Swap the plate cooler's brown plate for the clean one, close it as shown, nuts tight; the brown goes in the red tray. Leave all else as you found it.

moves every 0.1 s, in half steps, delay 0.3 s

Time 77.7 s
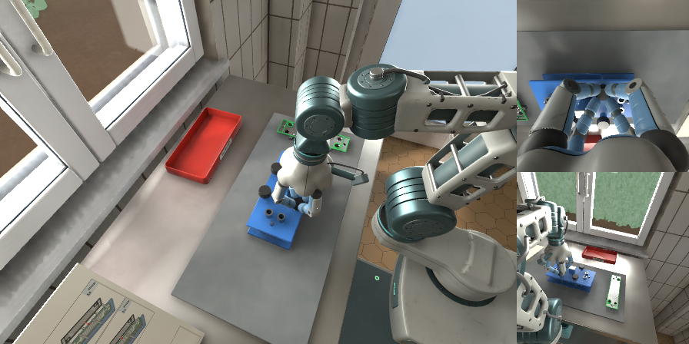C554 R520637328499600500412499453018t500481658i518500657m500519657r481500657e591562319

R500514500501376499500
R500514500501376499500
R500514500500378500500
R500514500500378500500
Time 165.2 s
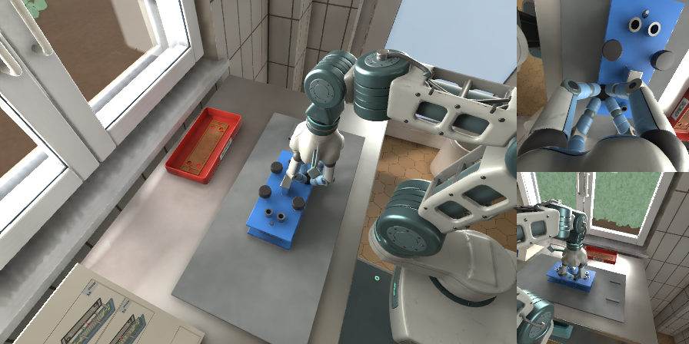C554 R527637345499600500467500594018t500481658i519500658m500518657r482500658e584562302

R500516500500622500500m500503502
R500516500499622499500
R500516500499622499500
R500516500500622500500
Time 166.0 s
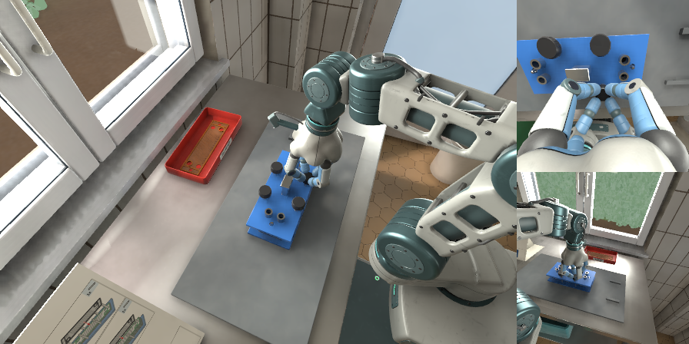C554 R527637345499600500597500523018t500481658i519500658m500519657r481500657e578561295

hold
hold
Rr498500502
R500512500t500497500i505500501m500507502r494500502
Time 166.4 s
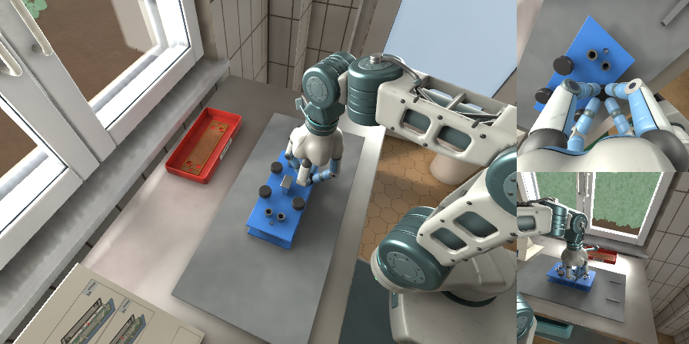C554 R527637346500600500586500450018t500481658i519500658m500519657r481500657e576561293

R500502500t500496500
R500492500500494500500i506500500m500507501r493500501
R500488500500452500500i503500500m500501500
R500492500500406500500t500501500i500500499m500498499r501500499
R500498500500384500500t500501500i498500500m500497499r503500499
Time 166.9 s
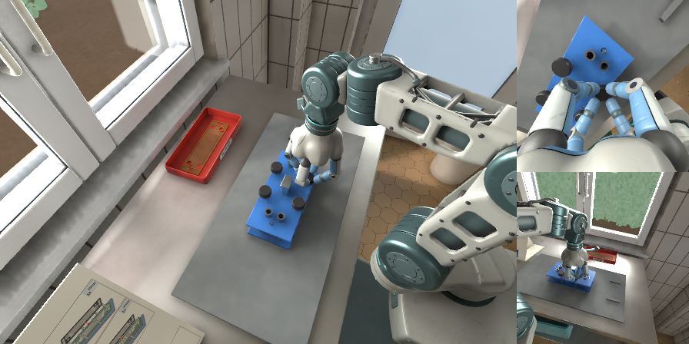C554 R527637345500600500586500448026t500478658i522500658m500523659r478500659e575561293

R500500500500380500500
R500500500500378500500
R500502500500378500500t500501500i498500499m500498499r502500499
R500502500500380500500t500508497i488500495m500487495r512500495
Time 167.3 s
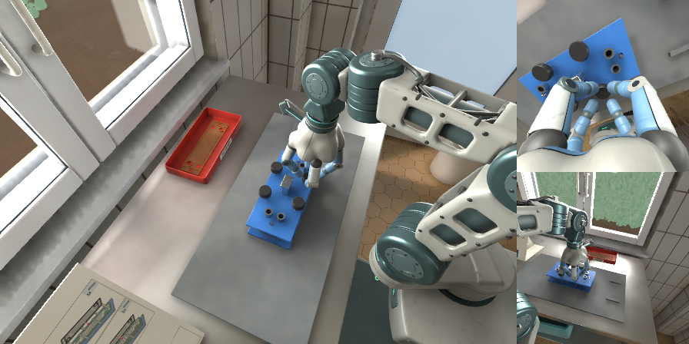C554 R527635345500600500600500503027t500478658i524500658m500523658r476500658e577561294

R500500500500380500500t500503500i497500500m500496500r504500500
R501500501500380500500t500509496i486500493m500486493r514500493
R501500501500380500500t500498501i502500501m500502501r497500501
R500500500499380499500i504500502m500504502r496500502
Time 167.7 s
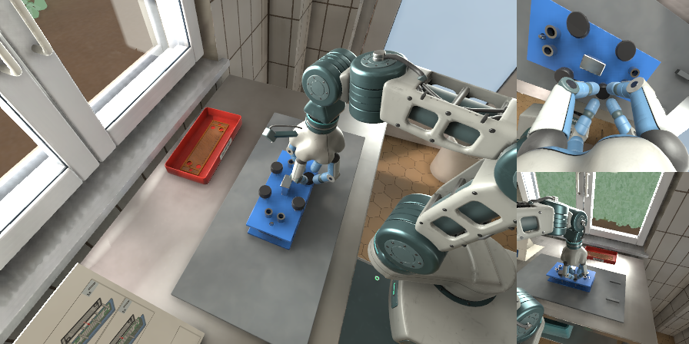C554 R527635345500600501559500580020t500480657i519500657m500519657r480500657e580561297

R500500500499380499500
R499500501500380500500t500499501m500504502
R500500500500380500500
R500500500500378500500
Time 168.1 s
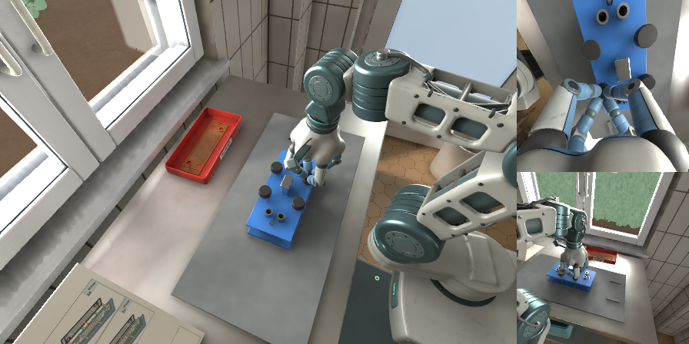C554 R528635345500600500474500597014t500482656i515500656m500515656r484500655e584562301

R500502500499378499500
R500500500499380499500
R500500500500380500500
R500500500500380500500
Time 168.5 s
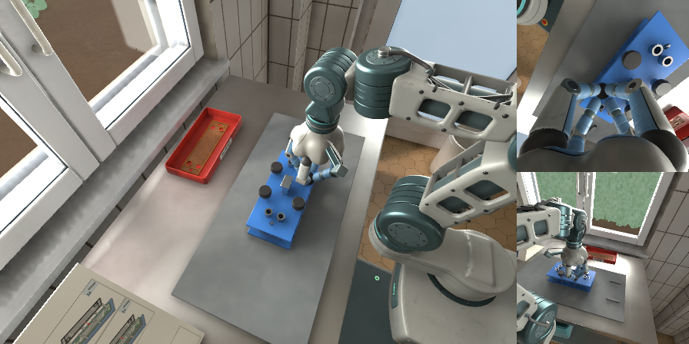C554 R527635345500600500408500539018t500481657i518500657m500519657r482500657e588562307

R501500501500380500500
R500500500500380500500
R500500500500380500500
R500500500500380500500
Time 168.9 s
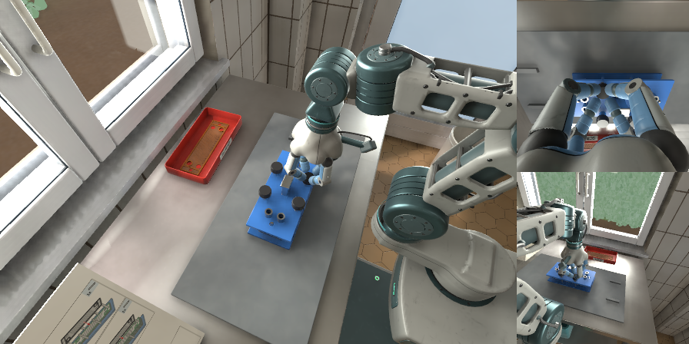C554 R527635345500600500418500443018t500481657i519500657m500519657r482500657e593562316

R500500500500380500500
R500500500500380500500
R500500500500380500500
R500500500500380500500
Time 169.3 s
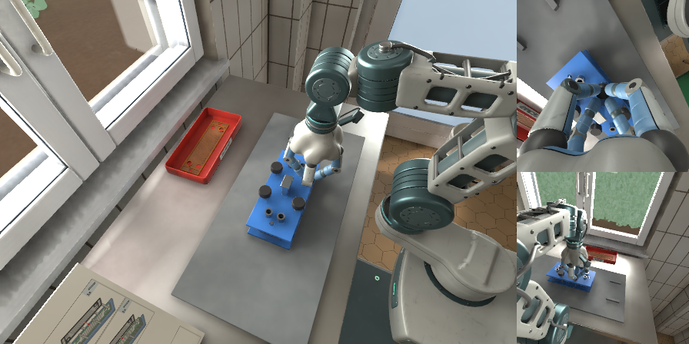C554 R527635345500600500483500402018t500481657i519500657m500519657r482500657e595562321

R500500500499388501500
R500500500499430501500
R501500501500474500500
hold
